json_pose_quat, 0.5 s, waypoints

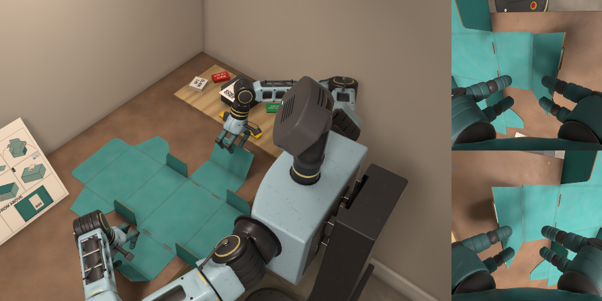R 415 -255 101, 0 30 -95, 5 95 30, 38, tips 19 -27 112, 19 27 112, -19 27 112, -19 -26 112. L 443 250 102, -1 -29 -96, 4 96 -29, 38, tips 19 27 112, 19 -28 112, -19 -27 112, -19 27 111. Base. Camera -175 670 1311, 37 -56 -74, -82 -57 2
{"right": {"position": [0.415, -0.255, 0.101], "rotation": [0.002, -0.026, -0.988, -0.150], "gripper": 0.038, "thumb": [0.019, -0.027, 0.112], "index": [0.019, 0.027, 0.112], "middle": [-0.019, 0.027, 0.112], "ring": [-0.019, -0.026, 0.112]}, "left": {"position": [0.443, 0.250, 0.102], "rotation": [0.004, -0.023, -0.989, 0.147], "gripper": 0.038, "thumb": [0.019, 0.027, 0.112], "index": [0.019, -0.028, 0.112], "middle": [-0.019, -0.027, 0.112], "ring": [-0.019, 0.027, 0.111]}, "base": [0.000, 0.000, 0.000]}

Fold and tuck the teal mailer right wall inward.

{"right": {"position": [0.335, -0.197, 0.114], "rotation": [0.071, -0.046, -0.970, -0.227], "gripper": 0.034, "thumb": [0.019, -0.025, 0.110], "index": [0.019, 0.026, 0.110], "middle": [-0.019, 0.026, 0.110], "ring": [-0.019, -0.026, 0.110]}, "left": {"position": [0.447, 0.152, 0.113], "rotation": [0.000, -0.024, -0.995, 0.096], "gripper": 0.046, "thumb": [0.019, 0.031, 0.115], "index": [0.019, -0.032, 0.115], "middle": [-0.019, -0.031, 0.115], "ring": [-0.019, 0.031, 0.115]}}
